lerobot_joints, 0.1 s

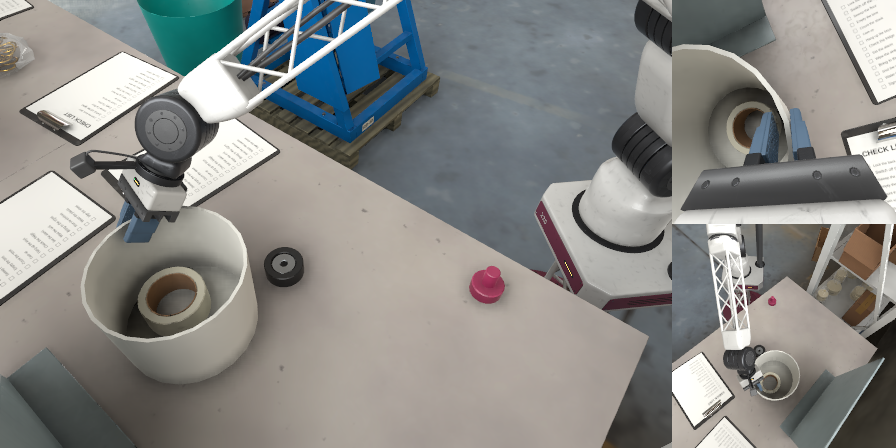R joints -8 22 18 81 33 27 131, 1052 194 145, 53 32 -79, 52 -85 0, 18. Camera 786 680 722, -6 -63 -78, -99 10 -1
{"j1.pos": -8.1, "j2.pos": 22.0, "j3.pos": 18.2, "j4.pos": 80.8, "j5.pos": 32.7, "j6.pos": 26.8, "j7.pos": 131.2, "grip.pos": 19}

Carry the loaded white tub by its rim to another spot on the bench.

{"j1.pos": -8.1, "j2.pos": 22.0, "j3.pos": 18.3, "j4.pos": 80.7, "j5.pos": 33.4, "j6.pos": 27.0, "j7.pos": 130.8, "grip.pos": 53}
